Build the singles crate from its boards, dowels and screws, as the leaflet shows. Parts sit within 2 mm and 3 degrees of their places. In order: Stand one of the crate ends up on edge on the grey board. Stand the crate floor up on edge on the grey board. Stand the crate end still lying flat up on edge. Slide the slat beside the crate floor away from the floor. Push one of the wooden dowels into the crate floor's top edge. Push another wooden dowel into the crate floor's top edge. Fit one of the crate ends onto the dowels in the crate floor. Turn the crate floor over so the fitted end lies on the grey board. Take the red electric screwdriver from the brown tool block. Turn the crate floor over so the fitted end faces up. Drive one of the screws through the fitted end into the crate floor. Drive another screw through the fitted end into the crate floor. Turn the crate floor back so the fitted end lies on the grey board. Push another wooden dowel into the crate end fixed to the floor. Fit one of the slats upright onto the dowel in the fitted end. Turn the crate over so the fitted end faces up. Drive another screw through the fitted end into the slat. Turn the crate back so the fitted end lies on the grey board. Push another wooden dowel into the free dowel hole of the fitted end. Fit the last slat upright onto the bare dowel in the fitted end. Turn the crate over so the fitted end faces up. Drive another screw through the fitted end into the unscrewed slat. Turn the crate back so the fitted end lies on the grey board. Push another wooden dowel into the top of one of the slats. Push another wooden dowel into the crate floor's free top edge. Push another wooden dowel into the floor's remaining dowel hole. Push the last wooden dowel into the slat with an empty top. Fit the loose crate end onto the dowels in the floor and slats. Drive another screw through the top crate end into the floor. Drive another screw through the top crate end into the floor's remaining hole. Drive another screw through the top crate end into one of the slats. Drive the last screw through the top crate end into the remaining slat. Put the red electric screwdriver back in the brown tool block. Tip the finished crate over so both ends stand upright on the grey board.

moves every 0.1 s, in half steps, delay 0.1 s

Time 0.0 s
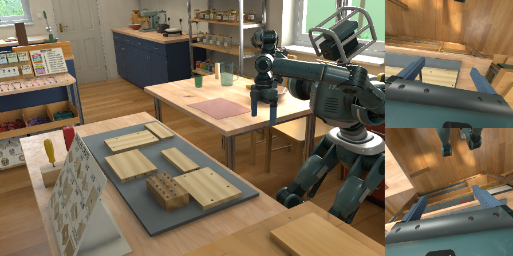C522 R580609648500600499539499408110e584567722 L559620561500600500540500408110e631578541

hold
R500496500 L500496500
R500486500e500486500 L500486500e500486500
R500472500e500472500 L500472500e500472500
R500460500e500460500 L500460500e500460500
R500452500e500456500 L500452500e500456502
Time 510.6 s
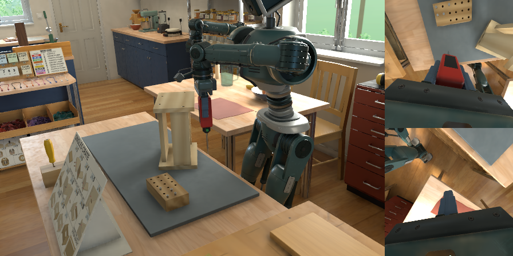C522 R502598717500600499402500522000e563560756 L504603538500600500487500599042e566548496

L529498476500492498500 B500500477
L529498474500492500500 B500500478
L527498476500490500500 B500500479
L525498479500492500500 B500500479
L525498477500492500500 B499500479
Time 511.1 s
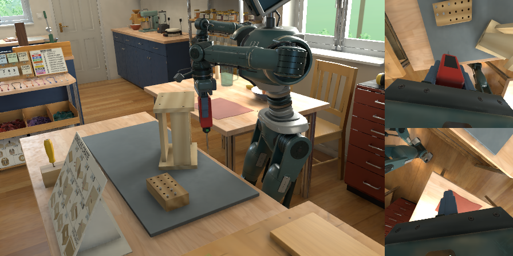C522 R509598724500600499405500530000e573560757 L503603538501600500487500599042e565551495

L525498479500492500500 B499500480
L526498481500492500500 B500500481
L524498481500492500500 B500500482
L519498479500494500500 B500500483
L520498481500494500500 B500500483
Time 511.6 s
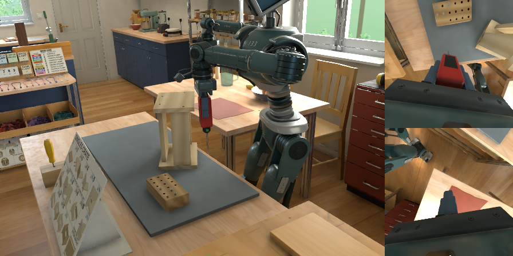C522 R517598729500600499407501537000e583560758 L503603538501600500487500599042e564555494

L522498483500494500500 B500500484
L520498483500494498500 B500500485
L518498484500494500500 B500500486
L516498484500494500500 B500500486
L516498486500494500500 B500500487
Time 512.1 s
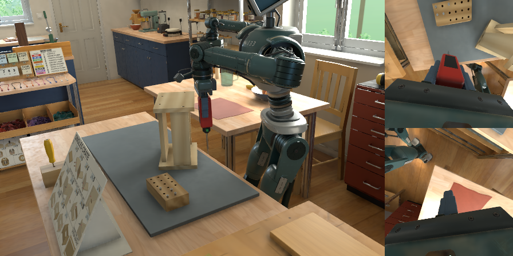C522 R522598733500600499409500542000e591560757 L503603538500600500488500599042e563558493

L517498488500494500500 B500500488
L515498488 B500500489
L513498488500496498500 B500500489
L513498490500496498500 B500500490
L511498491500496500500 B500500491
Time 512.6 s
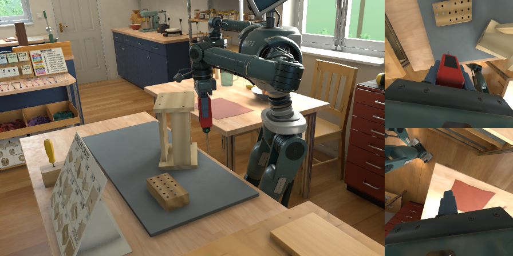C522 R527598735500600499411500546000e596560757 L503603538501600500487500599042e562560493

L509498493 B500500493
L509498493500498500500 B500500494
L507498493 B500500494
L505498495500498500500 B500500495
L505498495 B500500496
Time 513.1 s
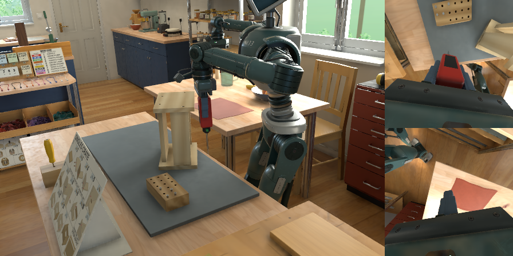C522 R530598737500600499412500548000e600560757 L503603538501600500488500599042e562562493

L504498498500498500500 B500500497
L502498498
hold
L502498500
hold
hold
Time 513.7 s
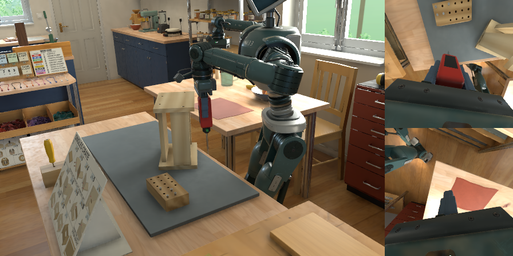C522 R531598737500600499413500549000e601560757 L504603538501600500488500599042e562563493

L496500499
L479506493500504500500
L457514483500506500500
L432522473500510502500
L415530467500514502500
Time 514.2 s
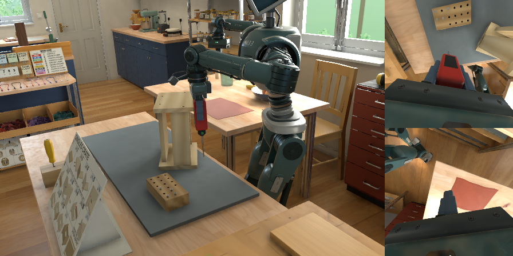C522 R531598737500600499413500549000e601560757 L497606536501600501491500600042e559562493

L406534462500516502500
L404534462499514504500
L404532462499514504500
L406532462499514504500e439488524
L415534467501514504500e441492526
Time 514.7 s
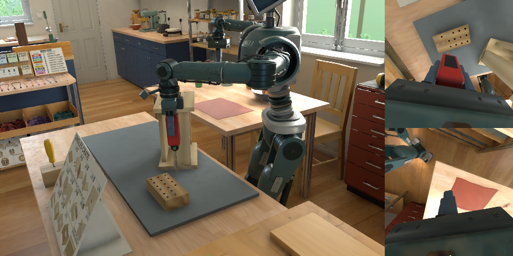C522 R531598737500600499413500549000e601560757 L473615526499600501504499600042e545559497

L432534473500512502500e449496525
L457530483
L481524492498502502500
L496512499
L500502500
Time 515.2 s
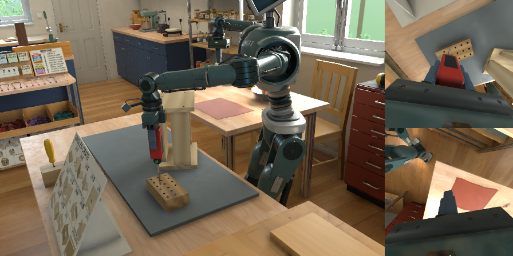C522 R531598737500600499413500549000e601560756 L460624521498600500511500599042e534559503

hold
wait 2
L499502506
L497506510
L497504510
hold
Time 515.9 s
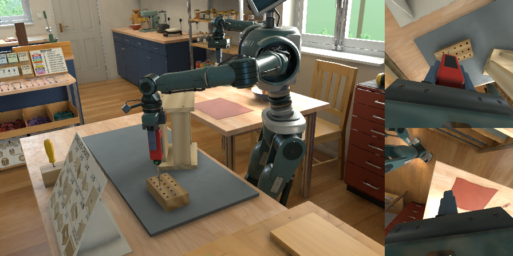C522 R531598737500600499413500549000e601560756 L460625522498600500511500599042e533559503

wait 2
L502500500
L502504500
L500506500
L500506500
L500506500
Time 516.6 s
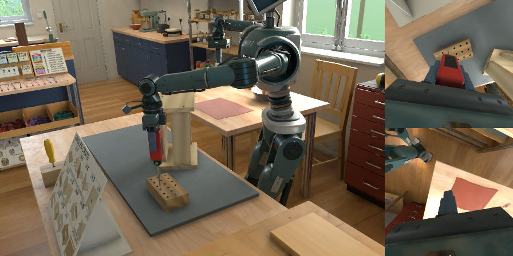C522 R531598737500600499413500549000e601560757 L460626522497600500511500599042e533559503

L500506502
L500504500
L500506500
L500506500
hold
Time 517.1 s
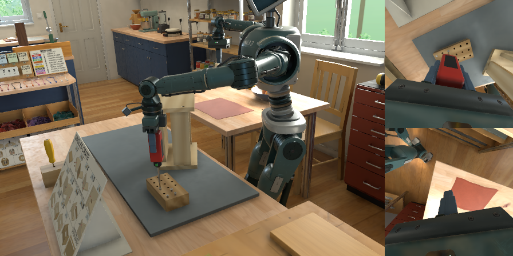C522 R531598737500600499413500549000e601560757 L459627522498600500511500599042e532560503

hold
hold
hold
L500502500
hold
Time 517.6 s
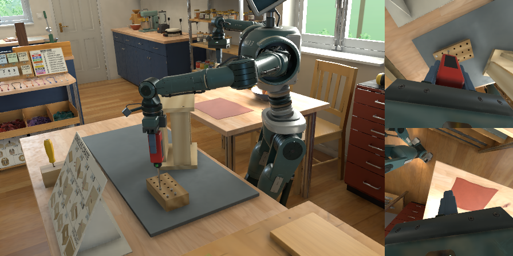C522 R531598737500600499413500549000e601560756 L460628523498600500511500599042e532560503

hold
hold
hold
hold
hold
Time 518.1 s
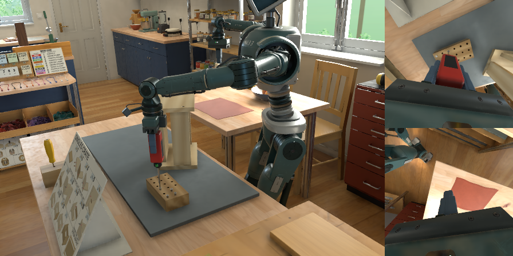C522 R531598737500600499413500549000e601560756 L459628523498600500511500599042e532560503

hold
hold
L500500500
hold
hold
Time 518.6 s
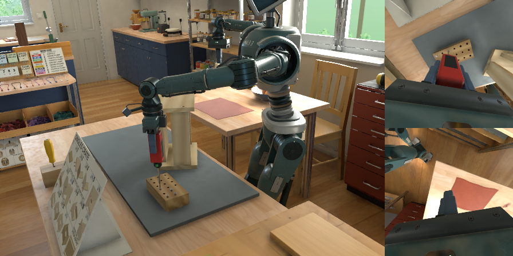C522 R531598737500600499413500549000e601560757 L460628523498600500511500599042e532560503

hold
hold
hold
hold
L500496500
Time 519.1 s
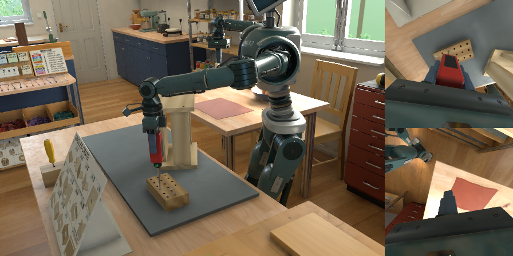C522 R531598737500600499413500549000e601560757 L460628523498600500511500599042e533560503

L500494500
L500488500
L500482500
L500476500
L500474500
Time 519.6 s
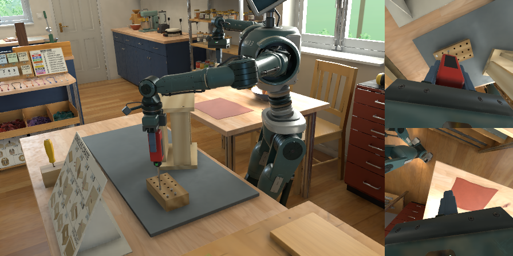C522 R531598737500600499413500549000e601560757 L460626522498600500511500599042e533560503

L500468500
L500464500
L500458502
L500456502
L501454508
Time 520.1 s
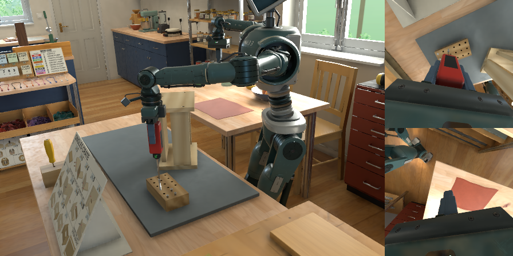C522 R531598737500600499413500549000e601560757 L460618522497600500511500599042e534557503

L502456514
L503464522
L503474524
L502486516
hold
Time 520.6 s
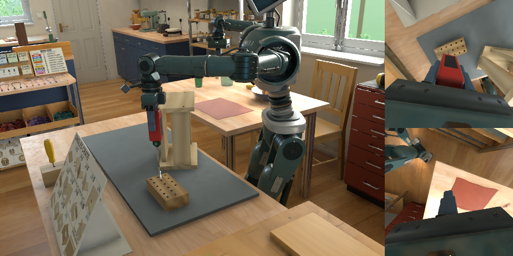C522 R531598737500600499413500549000e601560757 L460608526498600500511500599042e533555503

L500498500
hold
L500494502
L501482510
L503466520
L506448533
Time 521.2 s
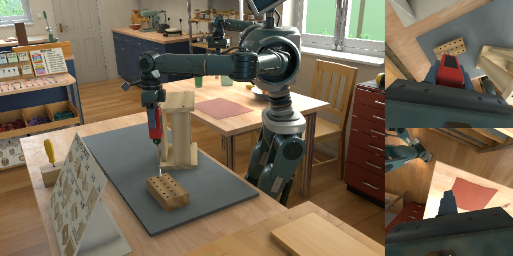C522 R531598737500600499413500549000e601560757 L460606528498600500511500599042e533554504

L508434543
L507420554e490466515
L508412559e485458522
L507410566e481456527
L505412568e474458534
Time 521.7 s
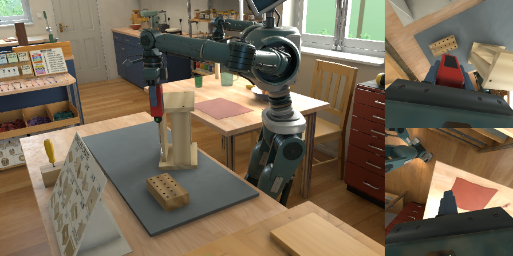C522 R531598737500600499413500549000e601560757 L462589540497600500511500599042e530547507

L503416572e475456538
L502420576e475458542
L500422581e472456548
L501426583e473454554
L499432587e480442563
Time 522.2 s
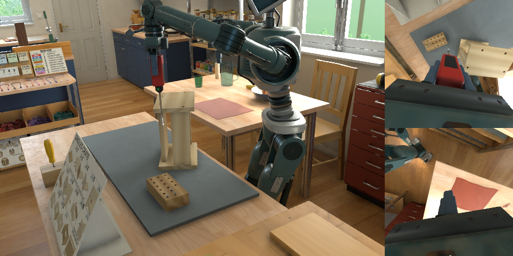C522 R531598737500600499413500549000e601560757 L463567559498600500511500599042e523535518

L496438591e481444571
L495446598500502502500e477456574
L493456600e474468576
L493466602e474474580
L494476606e475480584
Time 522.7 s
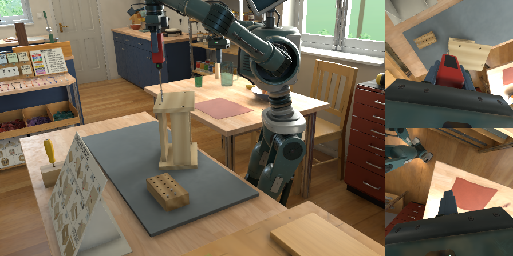C522 R531598737500600499413500549000e601560757 L462552584497600500512500599042e516523537

L492488608e477486586
L492498608e479494585
L493510600e482500581
L496518591
L497522573
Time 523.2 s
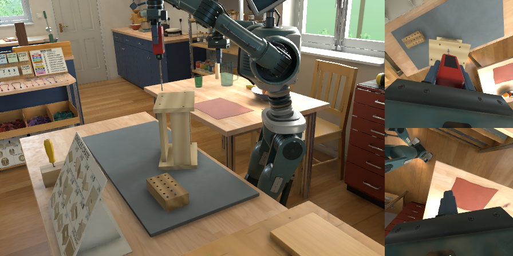C522 R531598737500600499413500549000e601560757 L460550612497600500512500599042e510520560

L497524555
L498522533
L500518516
L501508504
hold
